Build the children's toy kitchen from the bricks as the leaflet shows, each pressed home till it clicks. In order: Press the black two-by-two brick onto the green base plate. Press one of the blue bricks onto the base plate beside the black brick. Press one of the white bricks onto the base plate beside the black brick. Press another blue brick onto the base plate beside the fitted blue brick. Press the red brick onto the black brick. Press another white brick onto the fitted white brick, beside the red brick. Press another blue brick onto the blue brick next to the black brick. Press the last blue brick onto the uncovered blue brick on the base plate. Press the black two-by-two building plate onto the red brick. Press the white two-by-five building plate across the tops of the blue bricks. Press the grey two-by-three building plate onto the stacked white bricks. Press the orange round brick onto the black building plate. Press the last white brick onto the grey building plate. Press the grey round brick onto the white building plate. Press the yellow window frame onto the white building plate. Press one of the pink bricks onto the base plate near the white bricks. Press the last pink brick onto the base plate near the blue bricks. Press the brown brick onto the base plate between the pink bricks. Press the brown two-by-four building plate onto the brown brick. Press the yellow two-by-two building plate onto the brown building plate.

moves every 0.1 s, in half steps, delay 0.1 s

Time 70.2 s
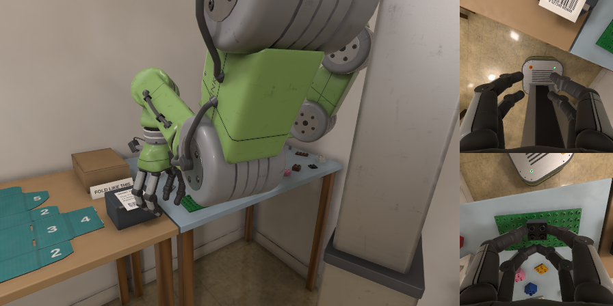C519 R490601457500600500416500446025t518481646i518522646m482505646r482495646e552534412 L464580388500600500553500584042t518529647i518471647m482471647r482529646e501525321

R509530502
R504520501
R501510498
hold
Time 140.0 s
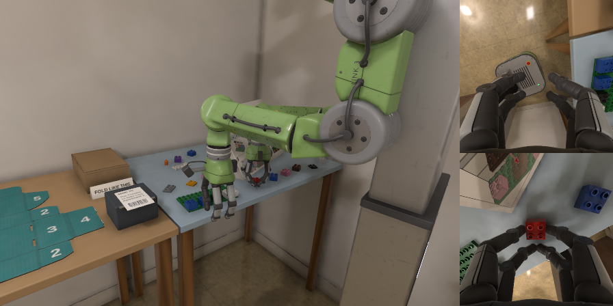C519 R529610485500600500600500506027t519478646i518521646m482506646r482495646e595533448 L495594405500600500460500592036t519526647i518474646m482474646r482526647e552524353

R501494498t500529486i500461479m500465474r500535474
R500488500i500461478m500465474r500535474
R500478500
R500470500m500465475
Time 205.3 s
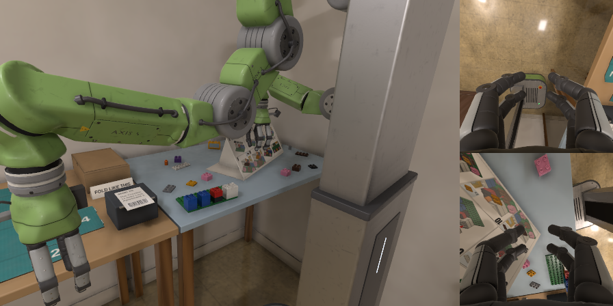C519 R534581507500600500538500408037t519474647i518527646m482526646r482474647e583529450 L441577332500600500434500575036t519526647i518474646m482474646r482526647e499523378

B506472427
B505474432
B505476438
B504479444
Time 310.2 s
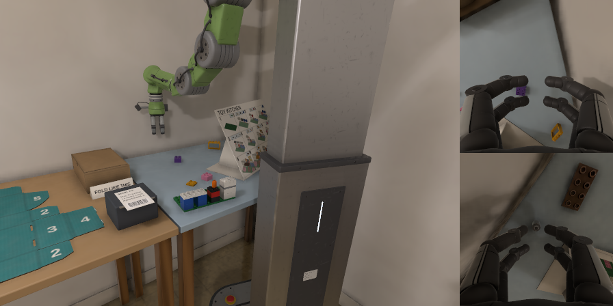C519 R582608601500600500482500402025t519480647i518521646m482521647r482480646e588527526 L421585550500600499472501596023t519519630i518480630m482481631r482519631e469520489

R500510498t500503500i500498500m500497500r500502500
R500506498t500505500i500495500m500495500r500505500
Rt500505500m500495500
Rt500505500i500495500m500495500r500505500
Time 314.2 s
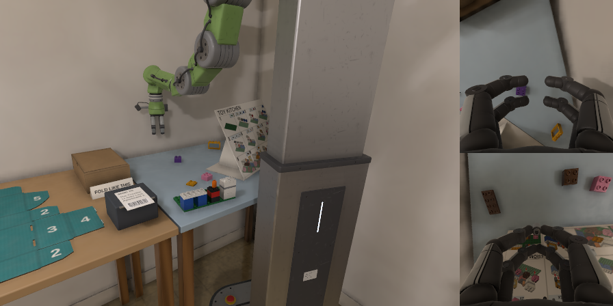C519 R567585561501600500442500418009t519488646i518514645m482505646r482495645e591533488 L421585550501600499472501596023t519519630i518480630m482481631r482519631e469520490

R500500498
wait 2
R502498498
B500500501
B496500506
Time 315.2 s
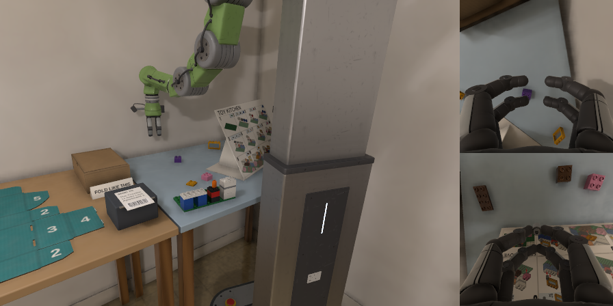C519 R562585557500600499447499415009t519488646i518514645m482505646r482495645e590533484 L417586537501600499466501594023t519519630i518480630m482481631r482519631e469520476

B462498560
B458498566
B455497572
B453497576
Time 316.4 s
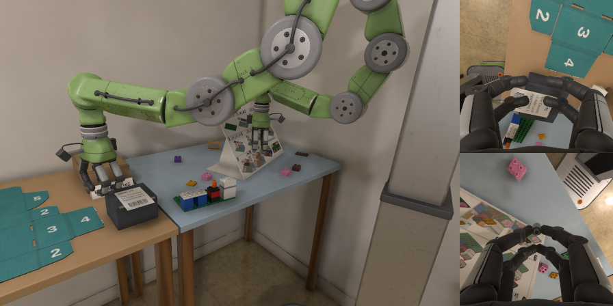C519 R531584502500600500503500400009t519488646i518514645m482505646r482495645e594533459 L422585405501600500420501559023t519519630i518480630m482481631r482519631e496520387

B486500524
B493500512
hold
hold
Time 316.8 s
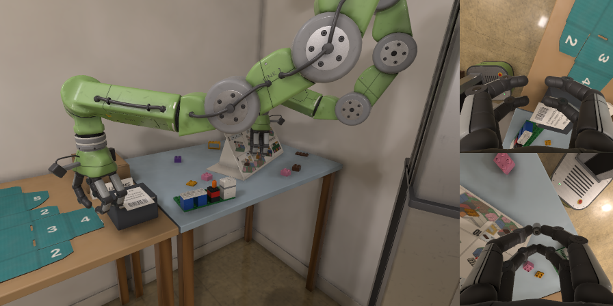C519 R530584493500600500511500401009t519488646i518514645m482505646r482495645e595533456 L428585389501600500415501553023t519519630i518480630m482481631r482519631e503520376

hold
hold
hold
hold
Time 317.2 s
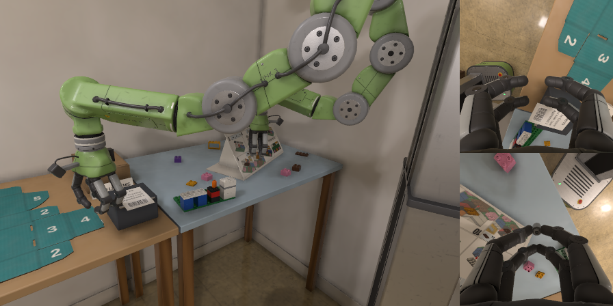C519 R529585494500600499511499401009t519488646i518514645m482505646r482495645e595533455 L427585390501600499415501553023t519519630i518480630m482481631r482519631e503520376

hold
hold
hold
hold
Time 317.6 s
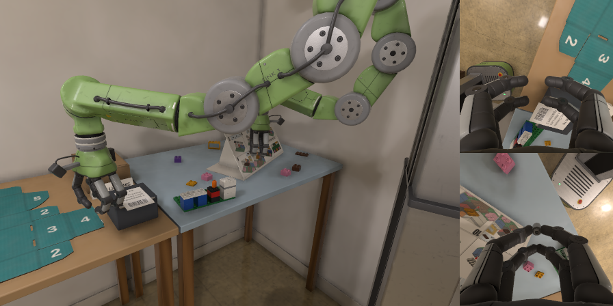C519 R530584494500600500511500401009t519488646i518514645m482505646r482495645e595533455 L428585389501600500415501553023t519519630i518480630m482481631r482519631e503520376

hold
hold
R497498495500502500500
R488498489500506500500
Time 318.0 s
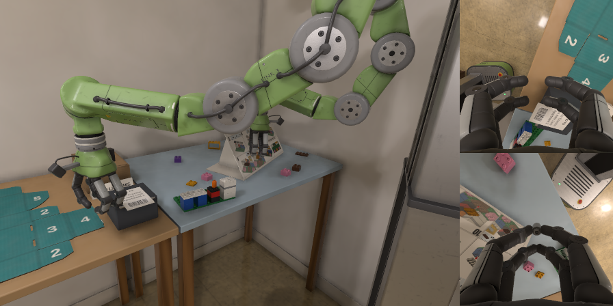C519 R529584494500600500511499401009t519488646i518514645m482505646r482495645e595533455 L428585389501600500415501553023t519519630i518480630m482481631r482519631e503520376

R475500480500514500500
R463500472500520500500
R450500460500526500500
R438498453501532501500
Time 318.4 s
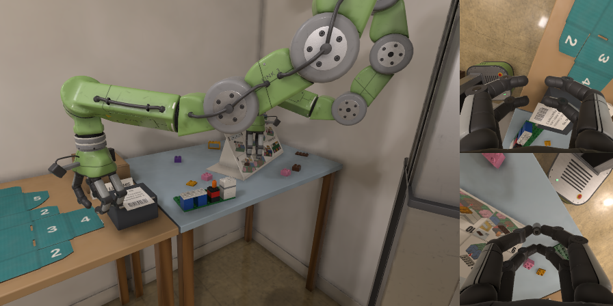C519 R523585489501600500499500400009t519488646i518514645m482505646r482495645e591533457 L428585389501600500415501553023t519519630i518480630m482481631r482519631e503520376

R432498447499536501500
R429496445499536501500
R427498443499538501500
R428498446499538501500
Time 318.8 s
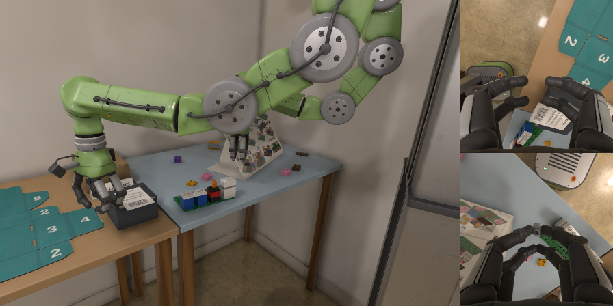C519 R509584479501600500476500403009t519488646i518514645m482505646r482495645e583533458 L428585389501600500415501553023t519519630i518480630m482481631r482519631e503520376

R428498446499538501500
R426498445500538503500
R428498446500538503500
R428500446499538501500
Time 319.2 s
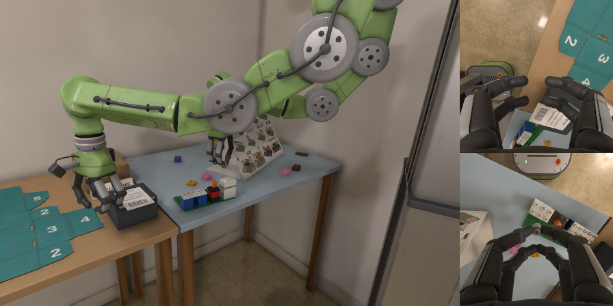C519 R491585465500600500447500415009t519488646i518514645m482505646r482495645e566530457 L428585389501600500415501553023t519519630i518480630m482481631r482519631e503520376

R429508445499538501500
R430514446499536501500
R433514451499534501500
R439516457500532503500
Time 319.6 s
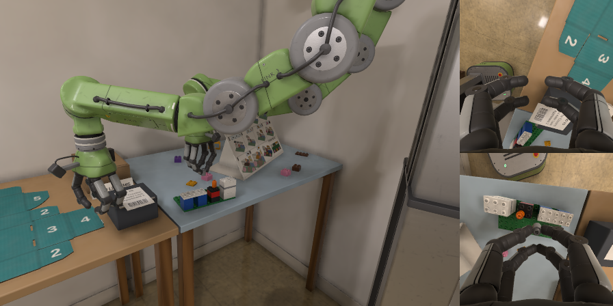C519 R477587454501600500428501431009t519488646i518514645m482505646r482495645e554525454 L428585389501600500415501553023t519519630i518480630m482481631r482519631e504520376

R456526466500524503500
R472534478499516501500
R487530491499508501500
R497522500500504503500
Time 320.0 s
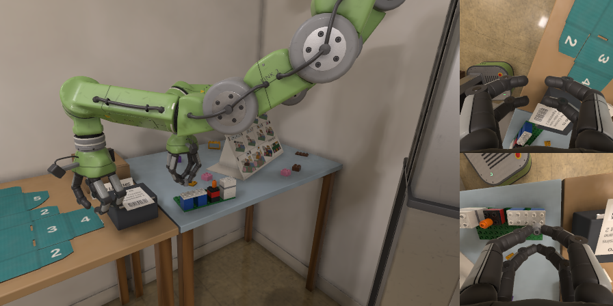C519 R466593446501600500416501446009t519488646i518514645m482505646r482495645e541517450 L428585389501600500415501553023t519519630i518480630m482481631r482519631e504520376

R503514503
R504506501
hold
hold
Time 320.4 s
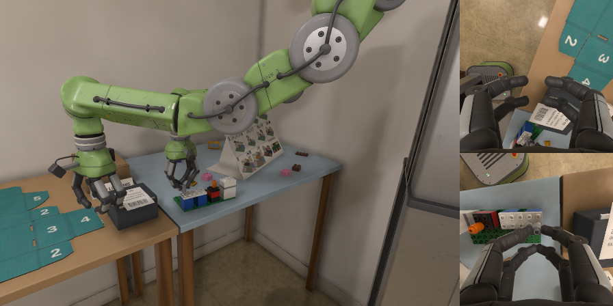C519 R465596446500600500415500447009t519488646i518514645m482505646r482495645e541517450 L428585389501600500415501553023t519519630i518480630m482481631r482519631e504520376

hold
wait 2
R504498504
hold
R504498501
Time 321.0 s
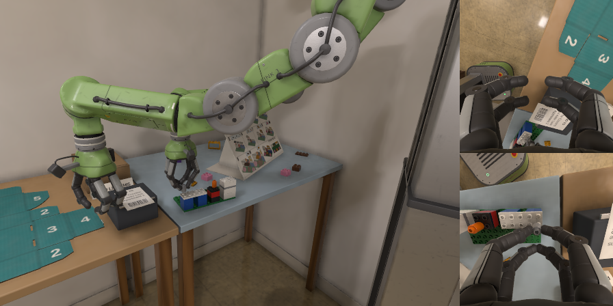C519 R465596446500600500415500447009t519488646i518514645m482505646r482495645e541517450 L428585389501600500415501553023t519519630i518480630m482481631r482519631e504520376

hold
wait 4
R501498499
R498498496
R500500497
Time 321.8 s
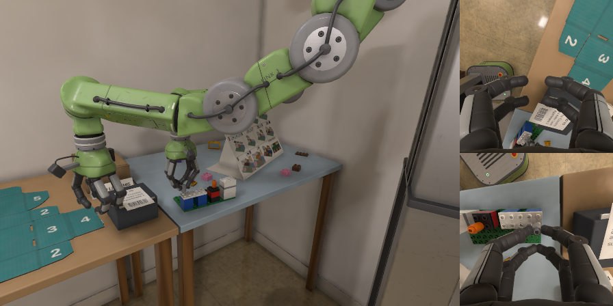C519 R465596446500600500415500447009t519488646i518514645m482505646r482495645e541517450 L428585389501600500415501553023t519519630i518480630m482481631r482519631e504520376

R501500499
R503500500
R501502501
R503504503
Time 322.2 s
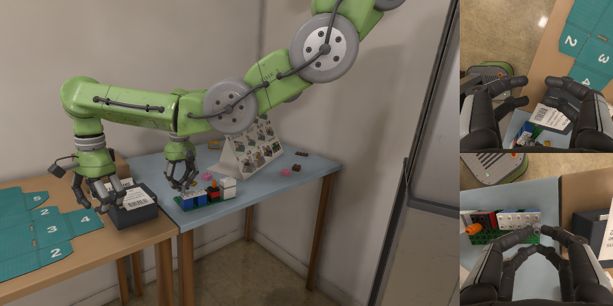C519 R465597445500600500415500447009t519488646i518514645m482505646r482495645e540516450 L428585389501600500415501553023t519519630i518480630m482481631r482519631e504520376

R504502501
R504502501
hold
R503500500
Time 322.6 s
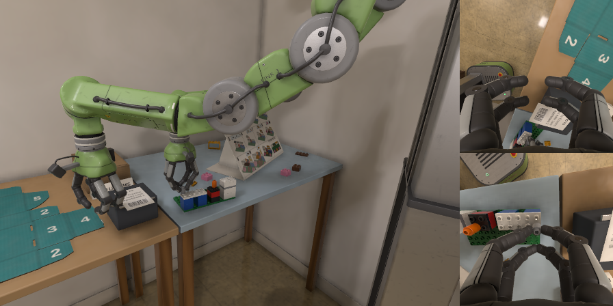C519 R465597445500600500415500447009t519488646i518514645m482505646r482495645e540516450 L428585389501600500415501553023t519519630i518480630m482481631r482519631e504520376

R501500499
R504500498
hold
R506500503
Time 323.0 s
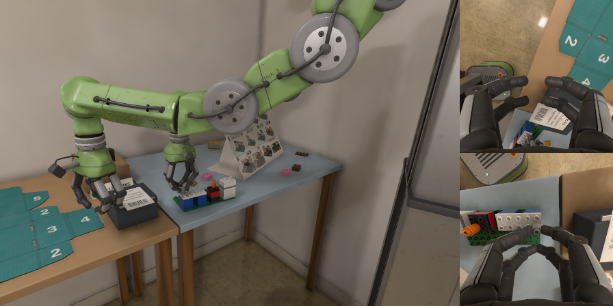C519 R465597445500600500415500447009t519488646i518514645m482505646r482495645e540516450 L428585389501600500415501553023t519519630i518480630m482481631r482519631e504520376

hold
hold
R503500500
hold
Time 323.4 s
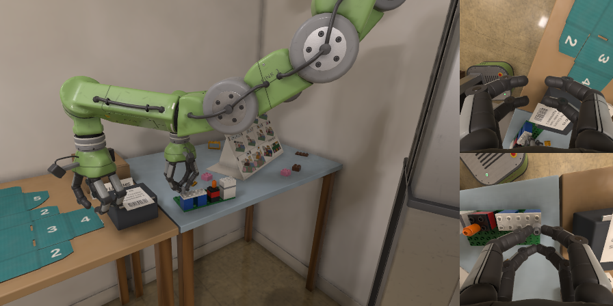C519 R465598445500600500415500447009t519488646i518514645m482505646r482495645e540516450 L428585389501600500415501553023t519519630i518480630m482481631r482519631e504520376

hold
hold
R504504501
R504508501
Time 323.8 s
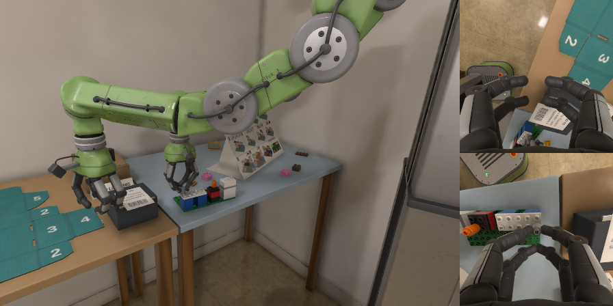C519 R465598445500600500415500447009t519488646i518514645m482505646r482495645e540516450 L428585389501600500415501553023t519519630i518480630m482481631r482519631e504520376

R503510500
R503508500
R504508501
R504510501500500500500
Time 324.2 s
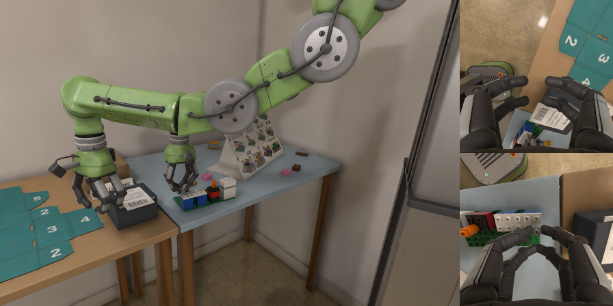C519 R465599445500600500415500447009t519489645i518514645m482505646r482495645e539515450 L428585389501600500415501553023t519519630i518480630m482481631r482519631e504520376

hold
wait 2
R504504501t500510496i500486495m500486493r500513493
R504498501t499500500i500499500m500499500r500501500
Rt500499500i500501500m500501500r500499500
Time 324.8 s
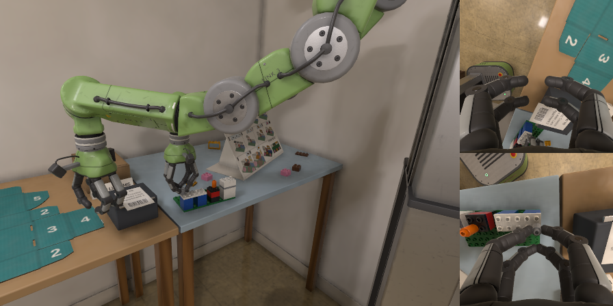C519 R465598445500600499415500447009t519488645i518514645m482505646r482495645e539515450 L428585389501600500415501553023t519519630i518480630m482481631r482519631e503520376

R503500500t500498500i500501500m500502500r500499500
Ri500501499m500502499r500499499
Rt500498500i500502500m500502500r500498500
Rt500496500i500504500m500503500r500497500
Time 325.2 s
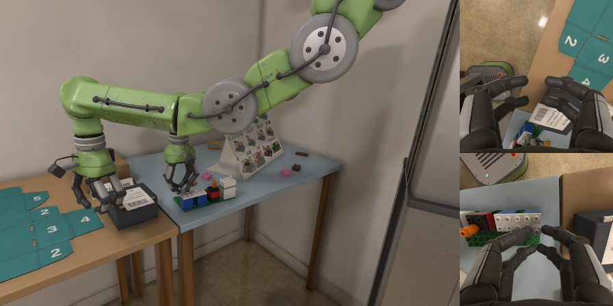C519 R465599445500600500415500447014t518486646i518516645m482508646r482493645e539515450 L428585389501600500415501553023t519519630i518480630m482481631r482519631e504520376

Rt500495500i500503500
Ri500501500
Ri500498500
R503490503i500497500m500502500r500497500
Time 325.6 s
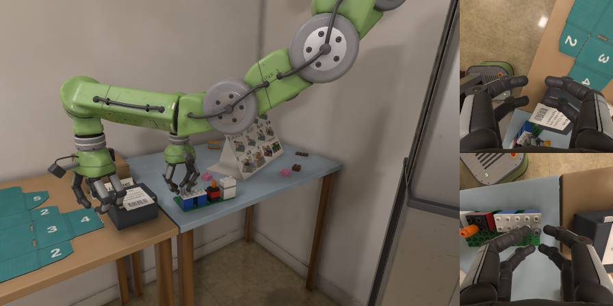C519 R465599445500600500415500447021t518481645i518519645m482511646r482490646e539515450 L428585389501600500415501553023t519519630i518480630m482481631r482519631e504520376

R504480501t500498501i500501501m500509501r500491501
R504464501t500499501m500509501r500490501
R507452504t500499501i500503501m500508500
R519446514
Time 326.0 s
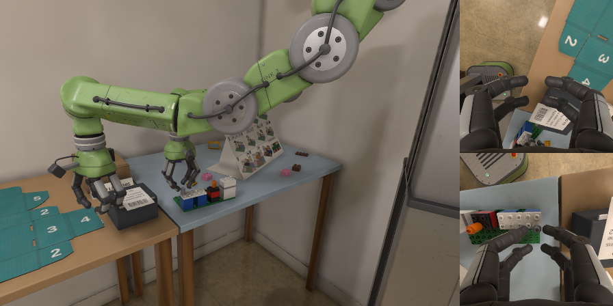C519 R465593445500600500415500447023t518480646i518519646m482518647r482482646e542517450 L428585389501600500415501553023t519519630i518480630m482481631r482519631e504520376

R533452526i500502500m500502500
R540468533r500499500
R539484532i500501500
R533494524
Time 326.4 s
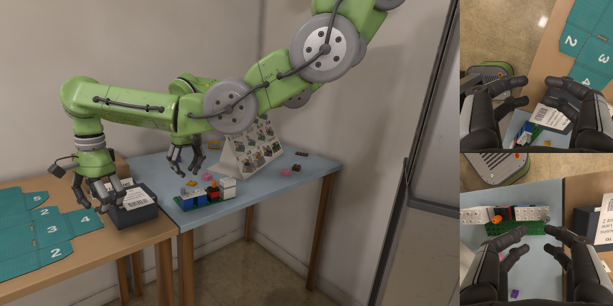C519 R471585451499600500415499447025t518480647i518521646m482521647r482480647e550523453 L428585389501600500415501553023t519519630i518480630m482481631r482519631e504520376

R522498517
R512498508
hold
hold
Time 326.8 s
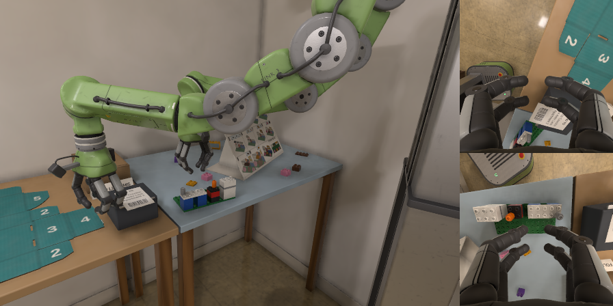C519 R475584454500600500415500447025t518480647i518521646m482521647r482479647e552524454 L428585389501600500415501553023t519519630i518480630m482481631r482519631e503520376

hold
hold
R503498503 B502498500
B508492499
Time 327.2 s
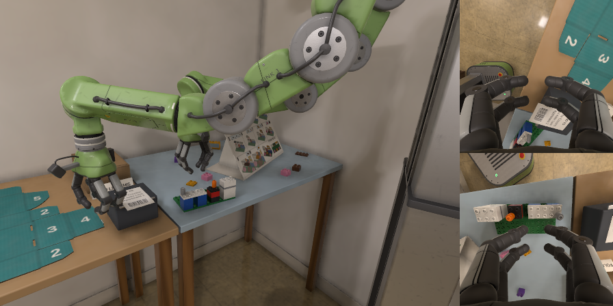C519 R475584454500600500415500447025t518480647i518521646m482521647r482479647e552524454 L428585389501600500415501553023t519519630i518480630m482481631r482519631e503520376

R503500503 B518482498
B527473497
B534466496
B539460495
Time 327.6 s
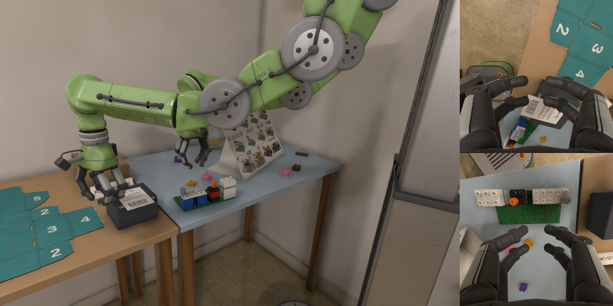C519 R472584469500600500415500448025t518480647i518521646m482521647r482479647e549524469 L424585405501600500416501554023t519519630i518480630m482481631r482519631e499520392

B543456495
B545455495
B543457495
B540459495
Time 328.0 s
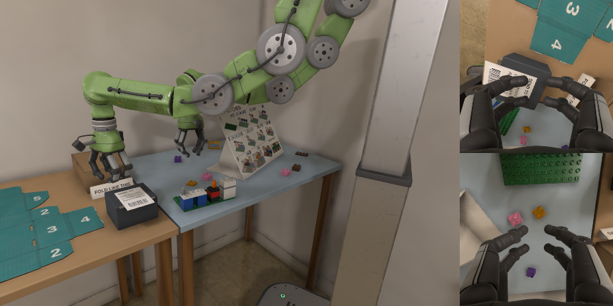C519 R465585498500600500414500449025t518480647i518521646m482521647r482479647e543524496 L417585435501600499417501555023t519519630i518480630m482481631r482519631e492520419

B535464496
B530470496
B522479497
B512488498
